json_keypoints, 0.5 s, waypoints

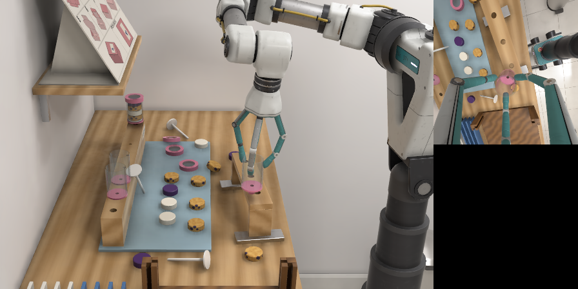R 401 -19 200, 9 -11 -99, -62 77 -14, 46, tips 0 -29 199, 25 15 200, -26 15 199. Base. Camera 685 1235 868, -14 -89 -43, -99 15 1
{"arm": {"points": [390.9, -5.9, 319.1, 421.8, -44.2, 204.8, 380.8, 6.7, 195.7], "thumb": [0.0, -29.2, 198.7], "index": [25.3, 14.7, 199.6], "middle": [-25.6, 15.1, 199.3]}, "base": [0.0, 0.0, 0.000]}

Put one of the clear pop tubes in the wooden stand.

{"arm": {"points": [371.9, -31.7, 308.9, 398.1, -64.4, 193.6, 366.2, -24.9, 186.5], "thumb": [0.0, -16.1, 195.6], "index": [7.2, 4.3, 194.2], "middle": [-7.6, 5.2, 193.9]}, "base": [0.3, 0.0, 0.000]}
